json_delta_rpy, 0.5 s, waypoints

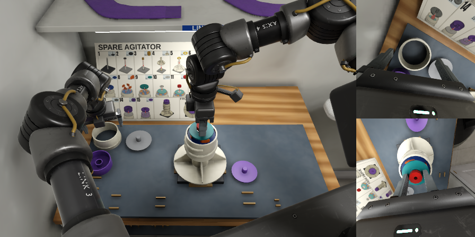R 517 -12 209, 0 0 -100, -95 31 0, 39. L 738 263 86, 26 -2 -97, -9 -100 0, 110. Base. Camera 27 222 814, 65 -22 -73, -34 -94 -2

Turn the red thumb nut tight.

{"right": {"position": {"x": -0.5, "y": 0.2, "z": 0.2}, "rotation": {"roll": -0.2, "pitch": 0.0, "yaw": 67.6}}, "left": {"position": {"x": -0.2, "y": 0.2, "z": 0.2}}, "base": {"forward": 0.1, "left": 0.0, "turn_left": 0.0}}
